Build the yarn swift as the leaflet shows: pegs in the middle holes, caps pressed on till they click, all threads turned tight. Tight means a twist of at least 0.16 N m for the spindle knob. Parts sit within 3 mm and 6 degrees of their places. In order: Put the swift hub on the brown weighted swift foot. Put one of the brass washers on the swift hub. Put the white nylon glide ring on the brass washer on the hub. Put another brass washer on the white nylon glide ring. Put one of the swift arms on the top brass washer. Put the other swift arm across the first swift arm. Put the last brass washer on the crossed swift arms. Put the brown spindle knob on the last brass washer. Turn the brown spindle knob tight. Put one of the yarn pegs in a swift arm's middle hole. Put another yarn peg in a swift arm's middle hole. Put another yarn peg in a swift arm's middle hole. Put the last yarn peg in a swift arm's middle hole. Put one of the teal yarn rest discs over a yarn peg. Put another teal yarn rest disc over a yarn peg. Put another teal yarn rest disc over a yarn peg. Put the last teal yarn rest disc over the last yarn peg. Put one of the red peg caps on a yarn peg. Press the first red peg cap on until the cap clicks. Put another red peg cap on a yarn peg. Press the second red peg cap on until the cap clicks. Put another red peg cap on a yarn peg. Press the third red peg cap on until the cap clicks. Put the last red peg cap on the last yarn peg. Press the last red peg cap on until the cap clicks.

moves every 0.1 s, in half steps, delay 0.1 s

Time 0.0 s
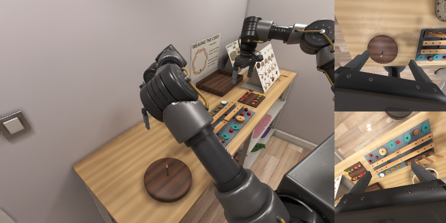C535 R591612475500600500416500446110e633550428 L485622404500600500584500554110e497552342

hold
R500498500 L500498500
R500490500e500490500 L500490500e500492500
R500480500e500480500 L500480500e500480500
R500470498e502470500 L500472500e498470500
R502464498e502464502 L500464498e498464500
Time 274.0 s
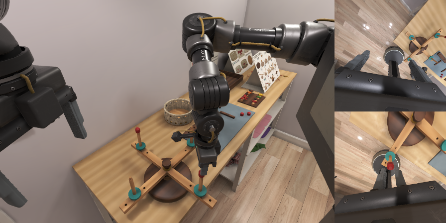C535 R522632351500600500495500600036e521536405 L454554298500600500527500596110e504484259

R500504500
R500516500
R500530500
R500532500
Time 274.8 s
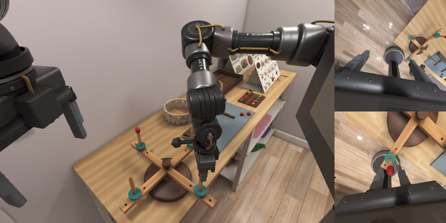C535 R521638351500600500495500600036e521542404 L454554298500600500527500596110e504484259

hold
hold
R500500500500500500464
hold
hold
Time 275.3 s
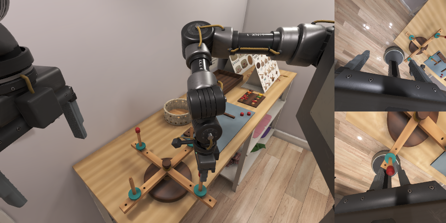C535 R522638351500600500495500600021e521542404 L454554298500600500527500596110e504484259

hold
hold
R500496500
R500492500
R500490500
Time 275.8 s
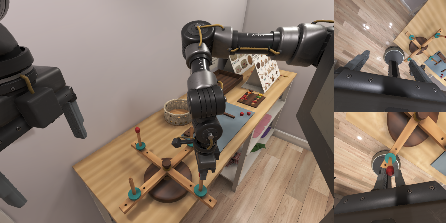C535 R522638351500600500495500600020e521541404 L454554298500600500527500596110e504484259

R502492500
hold
R500498500
hold
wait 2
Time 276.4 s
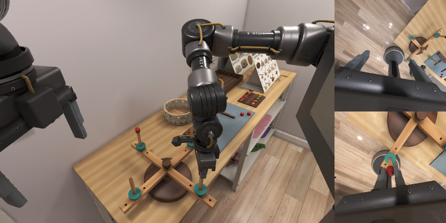C535 R522637351500600500495500600020e521540405 L454554298500600500527500596110e504484259

R500508500
R502514500
R502512500
hold
hold
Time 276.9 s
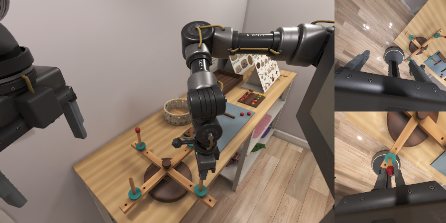C535 R522639351500600500495500600020e521542404 L454554298500600500527500596110e504484259

hold
R500500500500500500514
hold
hold
hold
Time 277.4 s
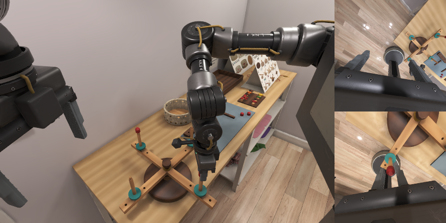C535 R522639351500600500495500600034e521542404 L454554298500600500527500596110e504484259

R500488500
R500466500
R501440508500502502500
R507418521500506502500
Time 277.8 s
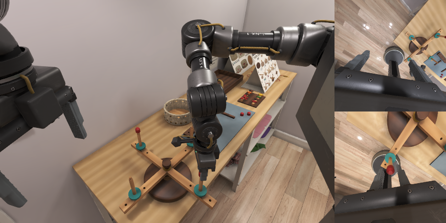C535 R522634351500600500495500600034e521537406 L454554298500600500527500596110e504484259

R515424547500514502500
R522454578500522502500e534456579
R529490602500526502500
R528514608500528502500
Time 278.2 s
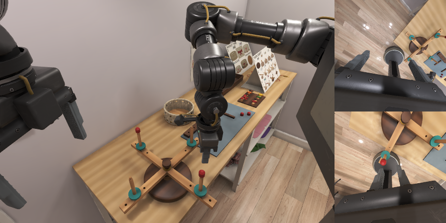C535 R525622362498600500507500600034e528528420 L454554297500600500527500596110e504484259

R528526606502530504500
R531532604502530504500
R535534601502530504500
R539532601502530504500e568522585
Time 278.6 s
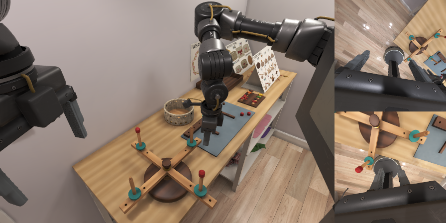C535 R531627384496600501527500596034e539534441 L454554298500600500527500596110e504484259

R541532601504530504500
R541532601504530504500
R545534599502530504500
R547534596502530504500
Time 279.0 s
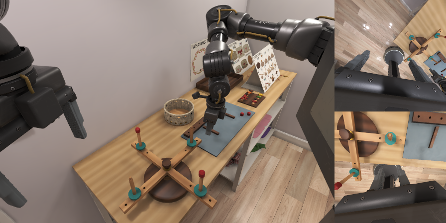C535 R539634405493600504547500588034e556539458 L454554298500600500527500596110e504484258

R549534598504532504500
R551534596504532502500
R554534592504530502500e611520548
R557534592504530504500e615518540
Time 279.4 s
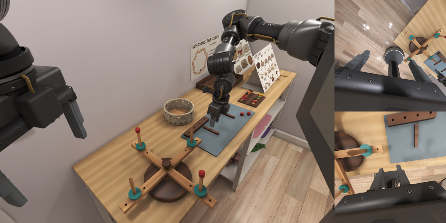C535 R549641425492599507566500575034e579545470 L454554298500600500527500596110e504484258

R557534592504532504500e620518533 Le502502500
R560534589504532504500e627526525
R564532589506532502500e621522517
R568536585506532502500
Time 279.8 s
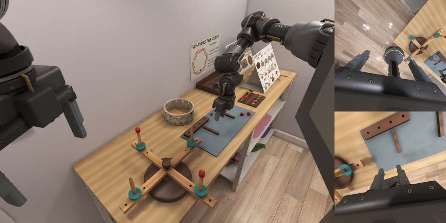C535 R561649444491599511581500559034e604550476 L454554298500600500527500596110e504484259

R568534585506532502500
R570536583504532502500
R570534581504532502500
R572534581506532502500
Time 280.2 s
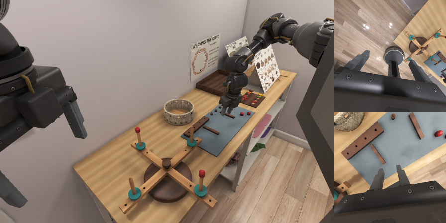C535 R575656461493598516592500539034e624551476 L454554298500600500527500596110e504484258

R574534580506532502500
R577534578506532500500
R579532576506532500500
R579532572506530500500
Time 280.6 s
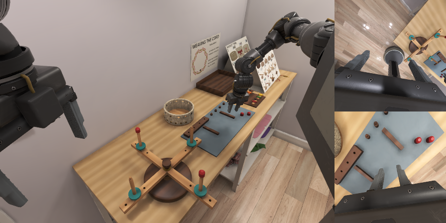C535 R590663478497598521599499517034e635550474 L454554298500600500527500596110e504484258

R581534572504530500500
R577532568504530500500
R568526557506526500500
R553520542504520500500
